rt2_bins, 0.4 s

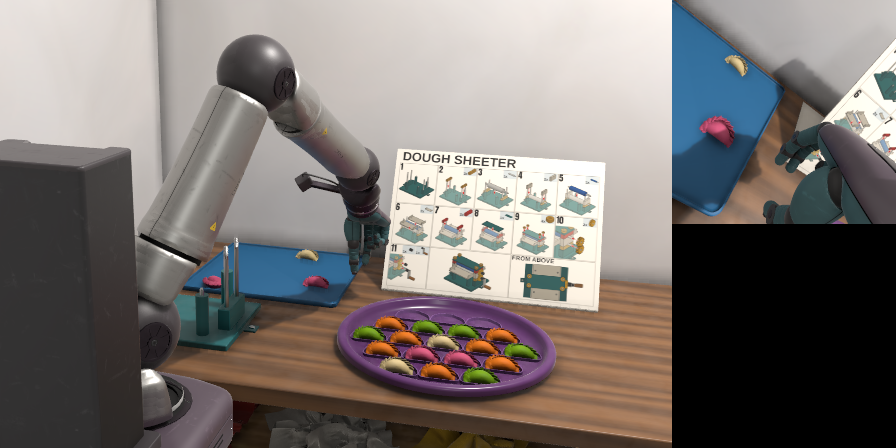R 617 -177 82, 0 0 -100, 100 -3 0, 40, tips 15 20 124, 24 74 125, 6 74 125, -10 41 66, -21 39 60. Base. Camera -701 -413 547, 94 20 -28, 22 -98 3

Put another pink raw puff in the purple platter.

0 160 177 116 128 129 130 150 128 128 128 128 128 128 128 128 128 128 128 128 128 128 128 128 128 128
